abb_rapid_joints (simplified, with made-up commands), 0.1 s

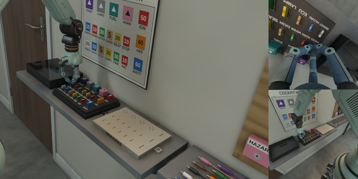R joints -3 31 103 -1 39 -71, 485 25 56, 1 0 -100, 27 96 0, 0, tips 0 -10 148, 6 1 146, -6 2 146. Torso joints 284. Base. Camera -297 -698 552, 80 40 -44, 49 -86 11
MoveAbsJ [-2.9,31.0,102.5,-0.9,39.0,-71.1], v10, fine, tool0;
g_MoveTo 0.0;
Set_thumb [0.0,-9.8,147.7];
Set_index [6.1,0.5,145.9];
Set_middle [-5.9,2.2,145.9];
Set_torso [284.0];
Set_base [0.0,0.0,0.0];

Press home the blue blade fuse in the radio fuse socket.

MoveAbsJ [-2.9,32.5,102.4,-0.9,38.1,-71.1], v80, fine, tool0;
g_MoveTo 0.2;
Set_thumb [0.0,1.2,141.7];
Set_index [-7.9,-4.5,138.9];
Set_middle [7.1,-3.8,138.9];
Set_torso [283.0];
Set_base [0.0,-0.1,0.0];
